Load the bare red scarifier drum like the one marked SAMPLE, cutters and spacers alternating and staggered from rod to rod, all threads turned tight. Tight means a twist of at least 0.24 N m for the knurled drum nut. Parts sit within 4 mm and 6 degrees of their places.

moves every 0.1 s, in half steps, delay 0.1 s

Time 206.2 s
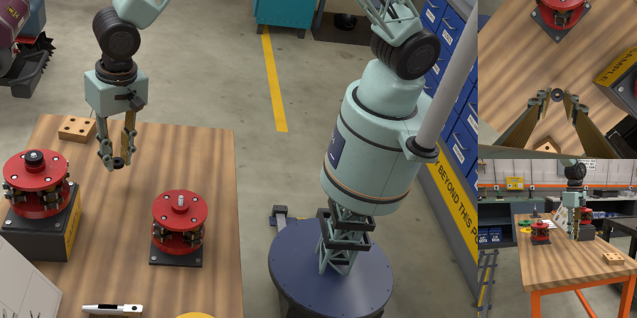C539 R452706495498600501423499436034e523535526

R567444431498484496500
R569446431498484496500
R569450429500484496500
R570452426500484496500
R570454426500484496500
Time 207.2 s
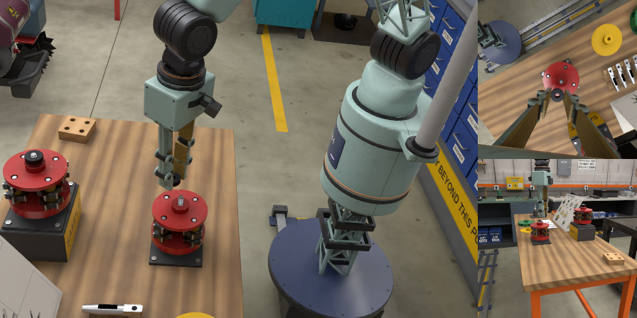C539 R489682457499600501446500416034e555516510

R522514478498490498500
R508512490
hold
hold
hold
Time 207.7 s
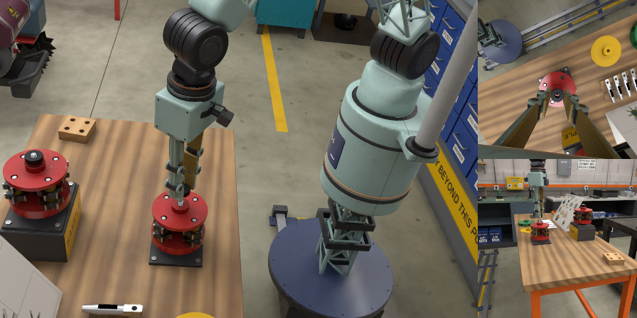C539 R493684453500600500451500413034e558516507

R500510500
R500520500
R500524500
R500520500
R500518500
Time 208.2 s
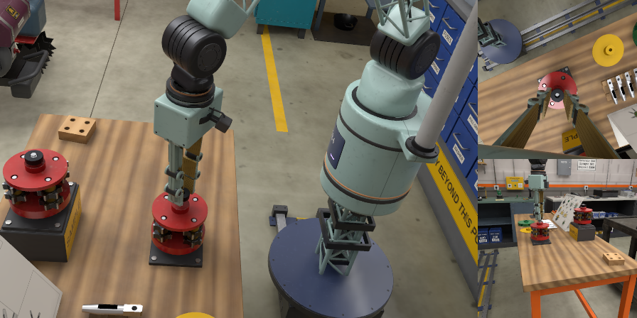C539 R493688453500600501451500413034e556518505

R500516500
R500510500
hold
hold
R500502498500532500500
R500502498500566500500
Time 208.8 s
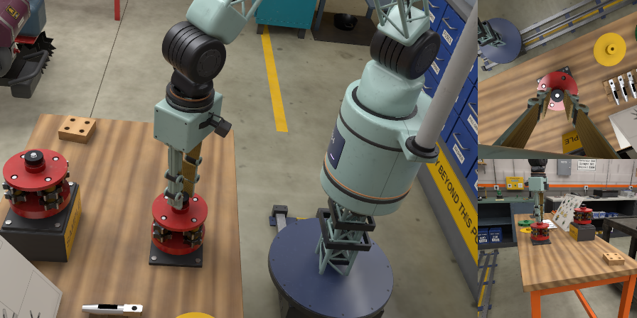C539 R493691453500600500451500413034e555519504

R500502498500580500500
R500502498500580500500
R498502498498582500500
R498502500498584500500
R498502500500584500500
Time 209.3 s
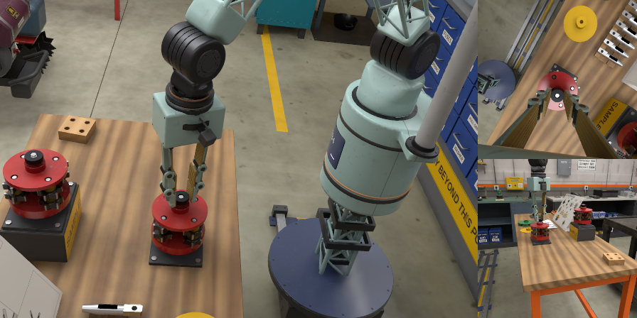C539 R493691453500600501407500464034e554520504

R498502498500584500500
R498502498500582500500
R498502500498582500500
R498502500500580500500
R498502500500580500500
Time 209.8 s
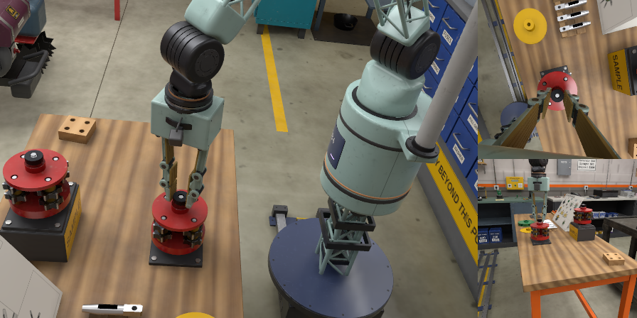C539 R493691453500600500409500541034e554520505

R498502500500580500500
R498502500500580500500
R498502500500580500500
R498502502500580500500
R498502502500580502500
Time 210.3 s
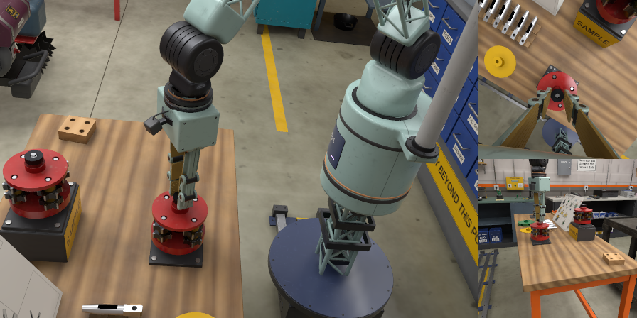C539 R493691453501600500461500592034e554520505

R498502502500580502500
R500502502500580500500
R500502502500582500500
R500502502500580500500
R500502502500580500500
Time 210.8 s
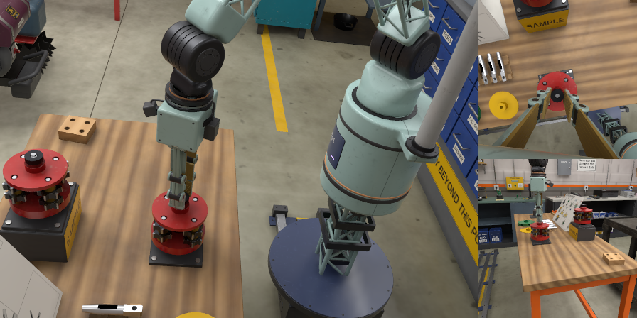C539 R493691453500600499535501594034e554519505

R500502502500580500500
R500502502500580500500
R500502502500580500500
R500502502500580500500
R500502502500580500500
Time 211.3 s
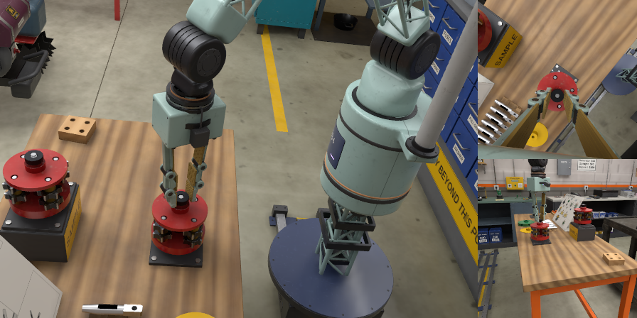C539 R493691453500600500590501544034e555519505

R500502500500580500500
R502502500500580500500
R502502500500580500500
R500502500500580500500
R500502500500566500500
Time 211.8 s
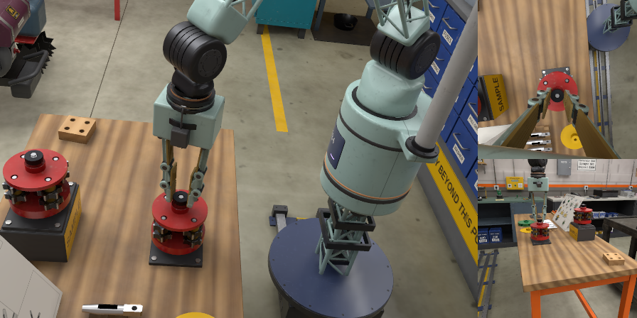C539 R493691453499600500595501470034e555519505

R500502500500546500512
R500502500500526500500
R500502500500510500500
hold
R500500500
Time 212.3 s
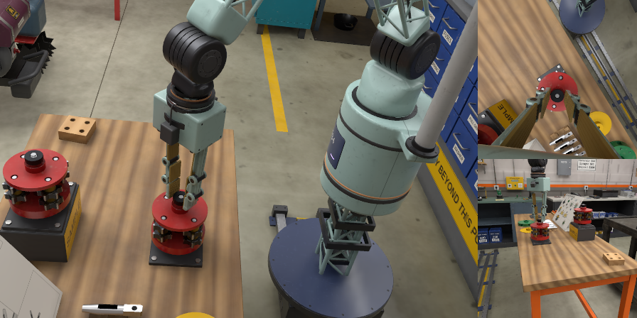C539 R493691453499600500577501437046e555519504

hold
hold
R500500500500466500500
R500500500500432500500
R500500500500420500500
R500500500500420500500
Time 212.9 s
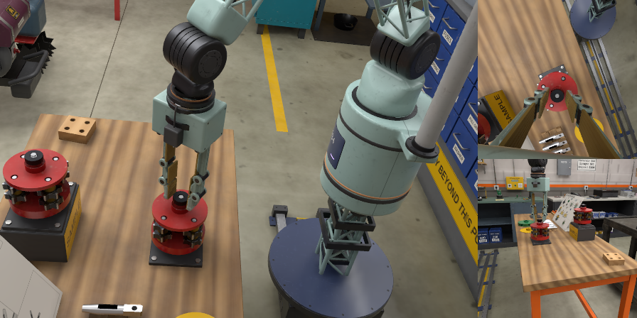C539 R493691453499600500591501458046e555519504

R500500500500420500500
R500500500500420500500
R500500500500420500500
R500500500500420500500
R500498500500420500500
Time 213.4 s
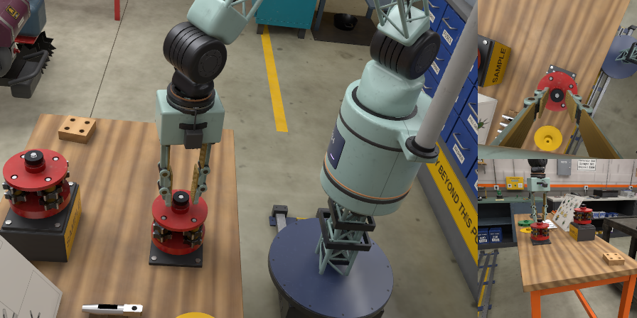C539 R493691453499600500594501533046e555519505

R500500500500422500500
R500500500500422500500
R500500500500420500500
R502500500500420500500
R500500500502420500500
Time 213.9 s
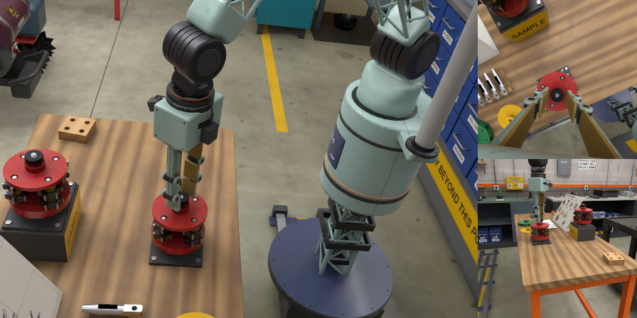C539 R493691453500600499546501589046e555519505

R500500500502420500500
R500500500500420500500
R500500500500422500500
R500500500500422500500
R500500500500420500500
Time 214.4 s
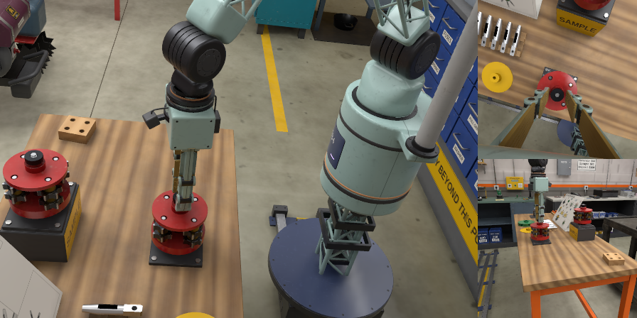C539 R493691453500600500472500596046e554519505

R500498500500420500500
R500500500500420500500
R500500500500420500500
R500500500500420500500
R500500500500422500500
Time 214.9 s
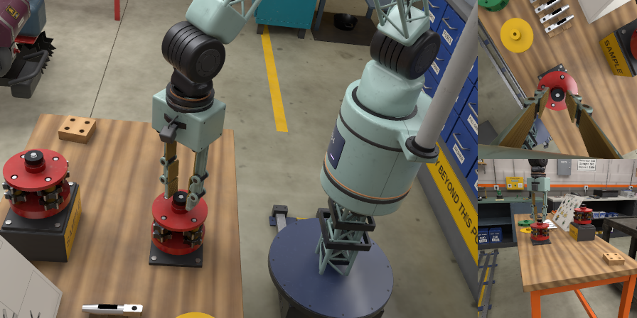C539 R493691453500600500413500550046e554519505

R500500500500422500500
R500500500500420500500
R500498500500420500500
R500500500500420500500
R500500500500420500500
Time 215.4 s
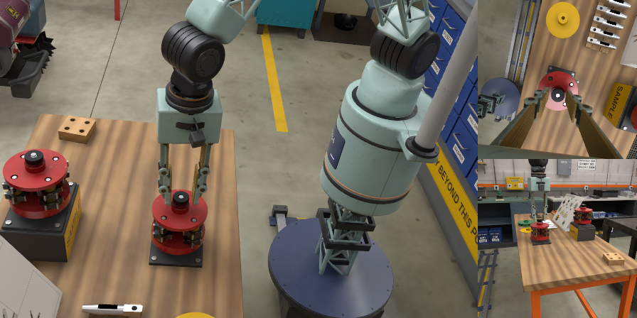C539 R493691453500600500403500476046e554519505

R500500500500422500500
R500500500500422500500
R500500500500420500500
R500500500500420500500
R500498500500424502500
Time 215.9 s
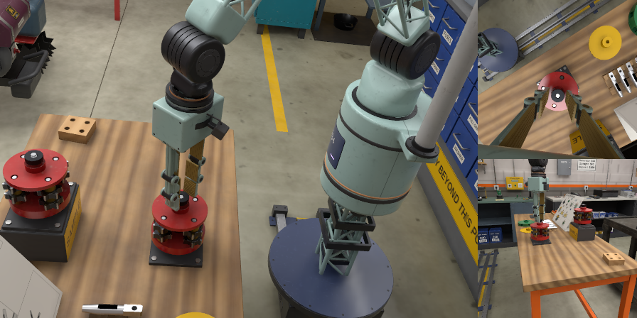C539 R493691453500600500446501416046e554519505

R500500500500440502500
R500500500500462500500
R498500500500482500500
hold
R500500500500500500500
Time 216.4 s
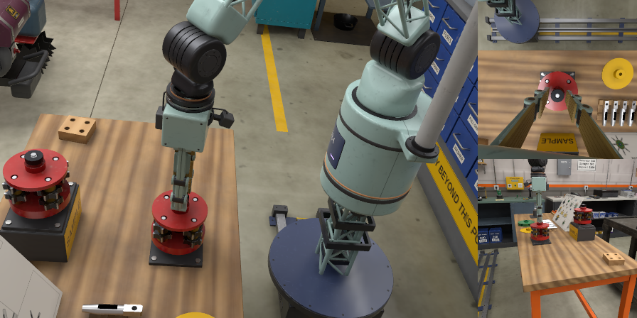C539 R493691453500600500491500400046e555519505

R500502500500500500460
R500500500500500500460
R502500500500500500460
R500500500500500500461
hold
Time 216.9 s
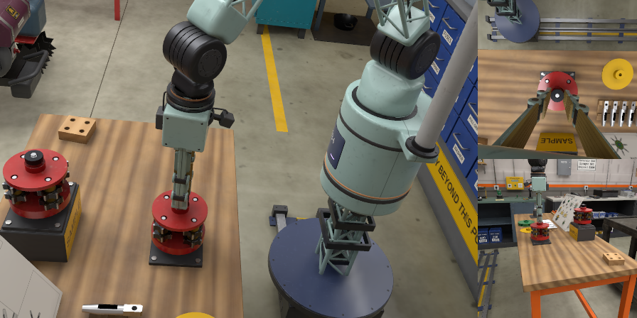C539 R493691453499600500491500400034e555519504

hold
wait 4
R500500502500534500500
R500500502500568500500
R500500502500582500500
R500500502500582500500
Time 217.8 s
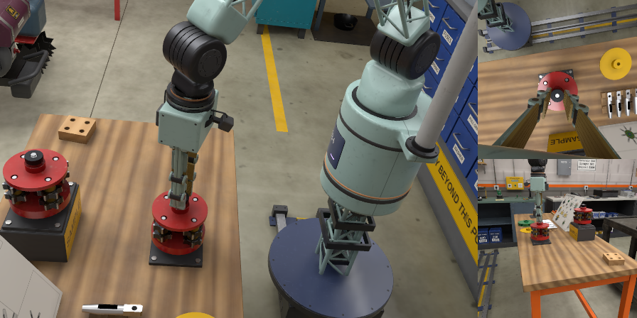C539 R493691453500600500467500406034e555519505

R500500502500582500500
R502500502500582500500
R502500502500582500500
R502500502500582500500
R502500502500582500500
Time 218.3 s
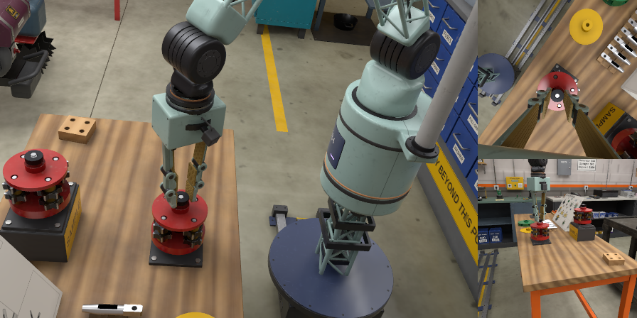C539 R493691453500600501411500455034e555519504

R502500502500582500500
R502500502500582500500
R502500502500582500500
R502500502500582500500
R502500502500582500500
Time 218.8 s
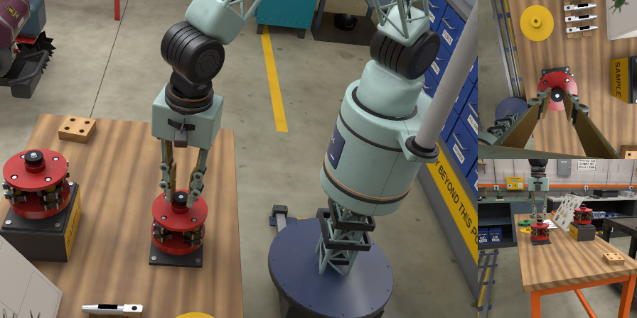C539 R493691453500600500405500530034e554520504

R502500502500582500500
R502500502500582500500
R502500502500582500500
R502500502500582500500
R502500502500582500500
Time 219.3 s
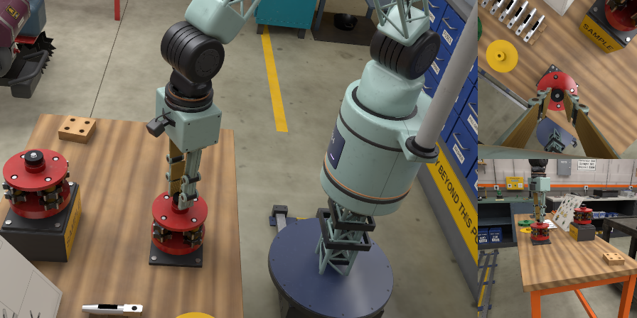C539 R493691453500600500452500588034e554519505

R502500502500582500500
R502500502500582500500
R502500500500582500500
R502500500500582500500
R502500500500582500500
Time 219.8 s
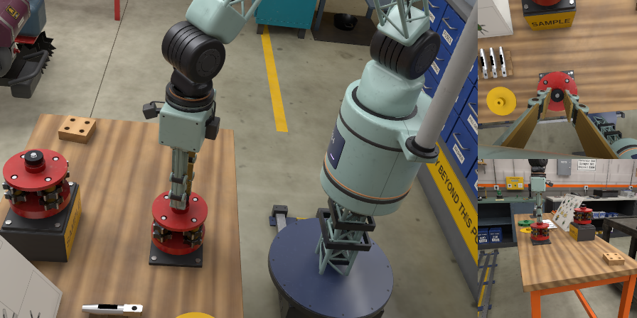C539 R493691453500600500527500596034e554519505

R502500500500582500500
R502500500500582500500
R502500500498582500500
R502500500498582500500
R502500500500582500500
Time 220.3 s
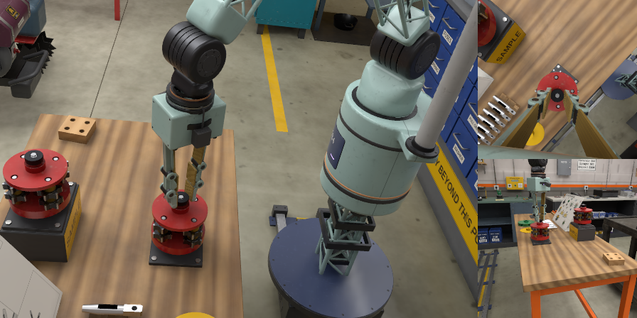C539 R493691453500600500586500550034e555519505

R502500500500582500500
R502500500498582500500
R502500500498582500500
R502500500500582500500
R502500500500574500500
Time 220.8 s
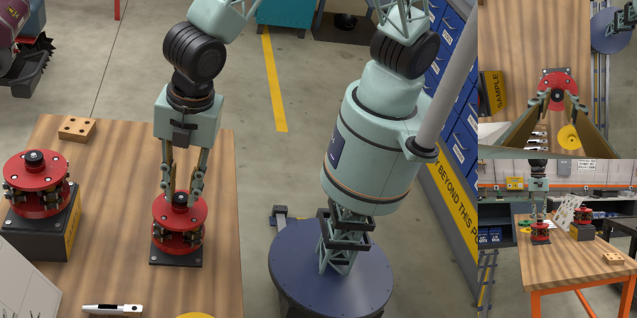C539 R493691453499600500597500476034e555519505

R502500500500554500500
R502500500500534500512
hold
R500500500500504500500
R500500500
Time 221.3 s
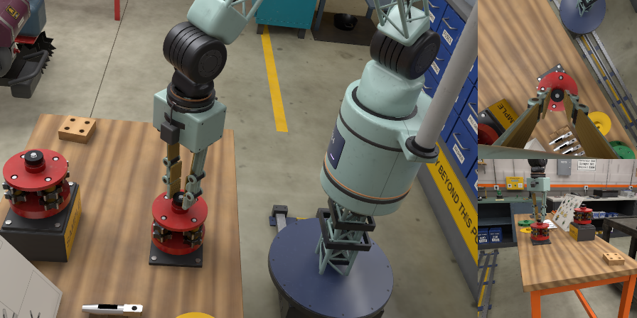C539 R493691453499600500578500437037e555519505

hold
hold
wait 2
R500500500500466500500
R500500500500432500500
R500500500500420500500
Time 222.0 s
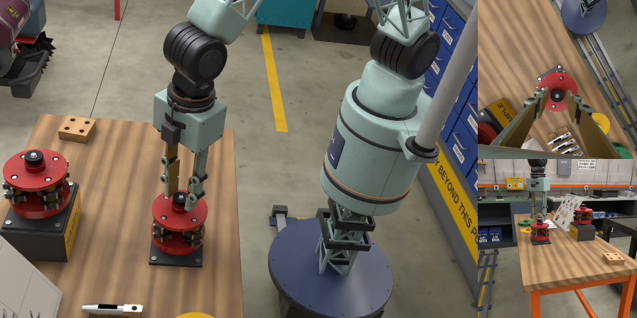C539 R493691453499600500584501445046e555519505

R500500500500420500500
R500500500500420500500
R500500500500420500500
R500500500500420500500
R500500500500420500500
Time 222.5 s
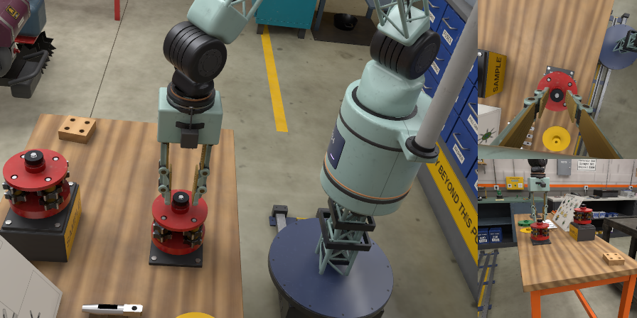C539 R493691453499600500598501518046e555519505

R500500500500422500500
R500500500500422500500
R500500500500420500500
R500500500500420500500
R500500500500420500500
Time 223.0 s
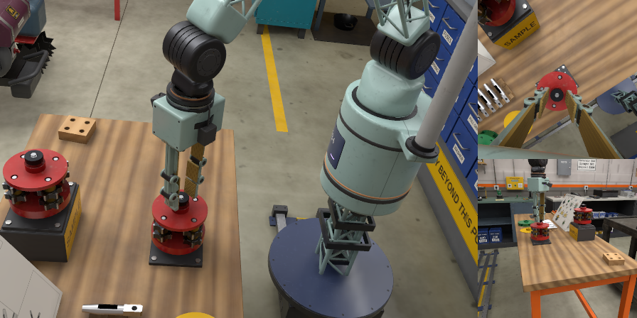C539 R493691453500600499559501581046e555519505

R500500500502420500500
R500500500502420500500
R500500498500420500500
R500500500500422500500
R500500500500422500500
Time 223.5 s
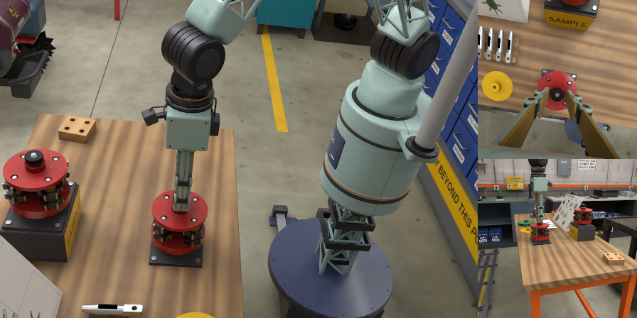C539 R493691453500600500486500599046e554519505

R500500500500420500500
R500500500500420500500
R500500500500420500500
R500500500500420500500
R500500500500420500500
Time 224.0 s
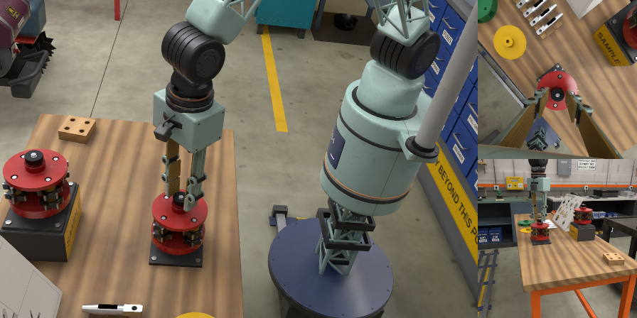C539 R493691453500600500422500562046e554519505

R500500500500422500500
R500500500500422500500
R500500500500420500500
R500500500500420500500
R500500500500420500500
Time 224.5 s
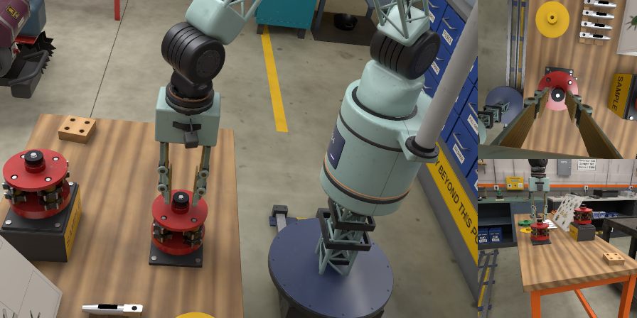C539 R493691453500600500400500491046e554520504

R500500500500420500500
R500500500500422500500
R500500500500422500500
R500500500500420500500
R500500500500420500500
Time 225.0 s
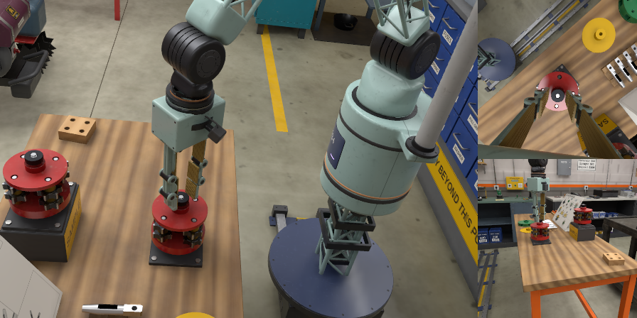C539 R493691453500600500434500425046e554520504

R500500500500424500500
R500500500500440500500
R500500500500460500500
R500500500500482500500
R500500500500496500500
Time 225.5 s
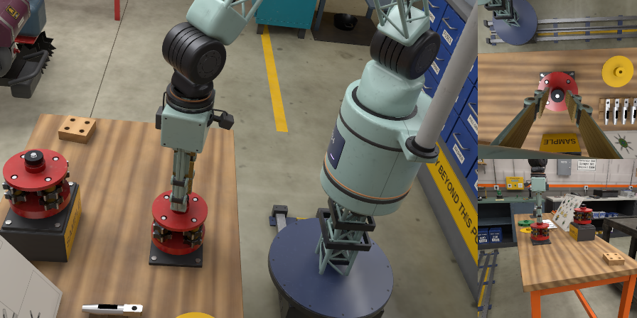C539 R493691453500600501489501401046e555519504

hold
R500500500500500500460
R500500500500500500460
R500500500500500500460
R500500502500500500465
hold
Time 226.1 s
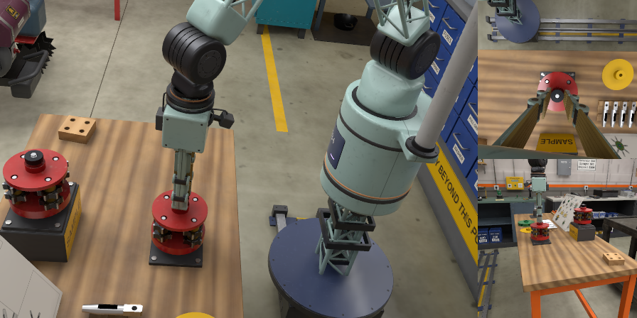C539 R493691453500600500491500400035e555519504

hold
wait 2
R500500502500534500500
R500500502500568500500
R500500502500582500500
R500500502500582500500
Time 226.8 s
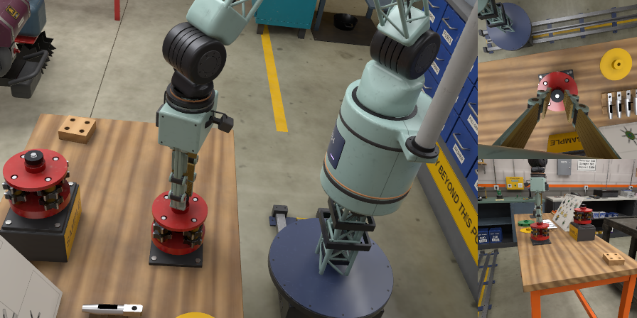C539 R493691453500600500467500405034e555519504

R500500502500582500500
R500500502500582500500
R500500502500582500500
R502500502500582500500
R502500502500582500500
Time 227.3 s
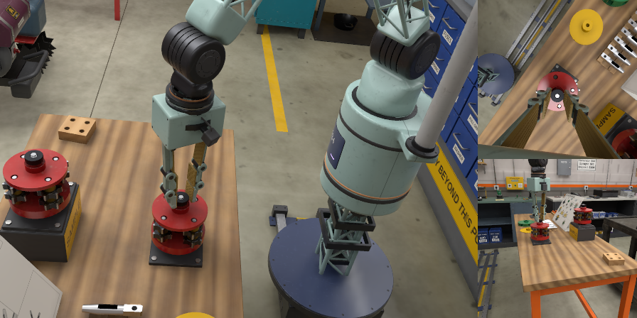C539 R493691453500600500411500455034e554520504

R502500502500582500500
R502500502500584500500
R502500502500582500500
R502500502500582500500
R502500502500582498500
